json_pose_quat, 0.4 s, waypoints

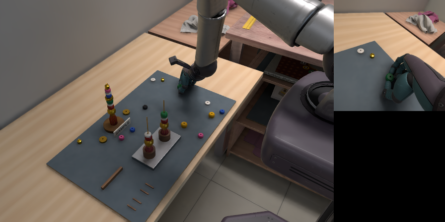R 587 -196 768, 28 19 -94, 55 -83 -1, 11, tips 17 27 106, 18 63 108, 6 43 75, -10 40 66, -22 39 60. Base. Camera 60 566 1512, 45 -58 -68, -79 -61 -1
{"arm": {"position": [0.587, -0.196, 0.768], "rotation": [0.053, -0.944, -0.284, -0.163], "gripper": 0.011, "thumb": [0.017, 0.027, 0.106], "index": [0.018, 0.063, 0.108], "middle": [0.006, 0.043, 0.075], "ring": [-0.010, 0.040, 0.066], "little": [-0.022, 0.039, 0.060]}, "base": [0.000, 0.000, 0.000]}

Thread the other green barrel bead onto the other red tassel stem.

{"arm": {"position": [0.586, -0.194, 0.775], "rotation": [0.052, -0.944, -0.284, -0.163], "gripper": 0.000, "thumb": [0.018, 0.034, 0.104], "index": [0.019, 0.056, 0.105], "middle": [0.006, 0.043, 0.070], "ring": [-0.010, 0.040, 0.062], "little": [-0.020, 0.040, 0.055]}}
